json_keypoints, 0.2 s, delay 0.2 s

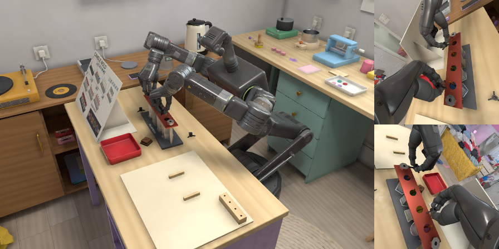R 534 -61 174, 0 0 -100, 84 55 0, 7, tips 15 36 124, 24 58 125, 6 57 125, -10 43 56, -22 42 51. L 552 92 171, 0 0 -100, -44 90 0, 8, tips 15 -34 124, 23 -56 125, 6 -57 125, -10 -43 56, -22 -41 52. Base. Camera 1010 1127 878, -40 -72 -57, -88 48 0
{"right": {"points": [534.1, -61.1, 294.2, 523.3, -68.8, 174.2, 545.7, -54.2, 174.2], "thumb": [15.4, 35.5, 124.0], "index": [23.9, 57.6, 125.4], "middle": [5.8, 57.0, 124.9], "ring": [-10.0, 43.0, 55.7], "little": [-22.0, 42.2, 50.6]}, "left": {"points": [551.7, 92.1, 291.0, 545.9, 104.0, 170.9, 558.0, 79.2, 171.0], "thumb": [14.7, -33.9, 124.1], "index": [23.4, -55.7, 125.5], "middle": [6.1, -57.1, 125.1], "ring": [-10.0, -43.0, 56.2], "little": [-21.6, -41.0, 51.5]}, "base": [0.0, 0.0, 0.000]}

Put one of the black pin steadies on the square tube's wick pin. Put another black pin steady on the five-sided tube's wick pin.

{"right": {"points": [529.4, -54.0, 290.8, 521.5, -59.8, 170.8, 538.2, -48.9, 170.8], "thumb": [16.4, 45.4, 121.1], "index": [22.7, 52.0, 123.5], "middle": [6.4, 52.3, 122.9], "ring": [-10.3, 42.4, 55.9], "little": [-21.4, 41.8, 50.8]}, "left": {"points": [544.2, 86.0, 288.0, 539.9, 94.5, 167.9, 548.7, 76.6, 168.0], "thumb": [15.9, -41.5, 122.2], "index": [22.5, -51.9, 124.5], "middle": [6.5, -53.7, 123.3], "ring": [-10.1, -43.3, 56.0], "little": [-20.9, -40.2, 52.4]}}
